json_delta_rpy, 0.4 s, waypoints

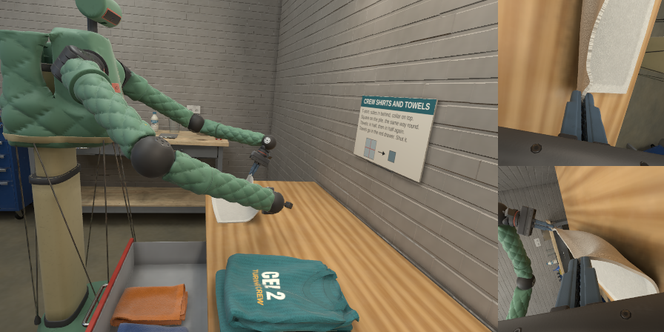R 824 -216 915, 5 95 -31, 3 -31 -95, 2. L 831 199 919, -46 -17 -87, -88 1 47, 3. Base. Camera 542 -1461 1387, 16 96 -24, 99 -14 7

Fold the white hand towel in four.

{"right": {"position": {"x": -48.7, "y": 0.6, "z": 17.0}, "rotation": {"roll": -0.7, "pitch": -1.5, "yaw": -0.4}, "grip": 0.00}, "left": {"position": {"x": -50.6, "y": 1.9, "z": 18.3}, "rotation": {"roll": -0.4, "pitch": -11.9, "yaw": 0.5}, "grip": 0.02}, "base": {"forward": -0.1, "left": 0.1, "turn_left": 0.0}}
